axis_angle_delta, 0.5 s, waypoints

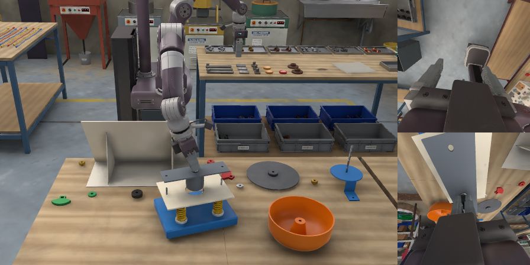R 143 -643 211, 30 8 -95, -27 96 0, 10. L 399 300 333, 0 0 -100, 0 -100 0, 94. Base. Camera 96 -1803 914, 5 89 -45, 100 -4 2

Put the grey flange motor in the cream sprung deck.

right position: -0.1 0.1 -1.4; rotation: 0.33 0.07 0.94 0.4; gripper: 0.0
left position: 0.0 0.0 0.0
base: 0.0 0.0 0.0
